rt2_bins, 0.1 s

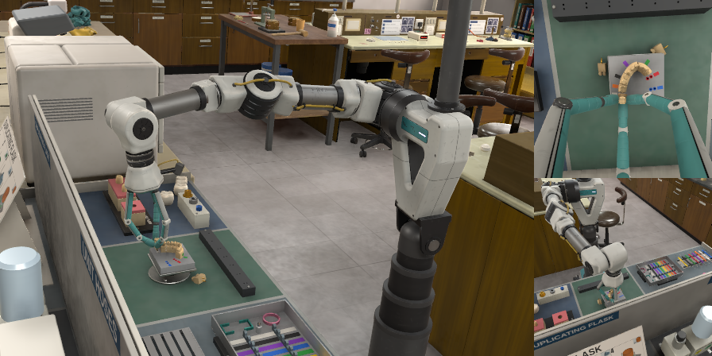R 710 -30 76, -14 0 -99, 45 89 -7, 5, tips 0 -13 198, 9 6 199, -2 1 198. Base. Camera 925 1221 784, -33 -86 -39, -94 33 8

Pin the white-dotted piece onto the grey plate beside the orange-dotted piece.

0 128 128 127 127 127 128 255 128 128 128 128 128 128 128 128 128 128 128 128
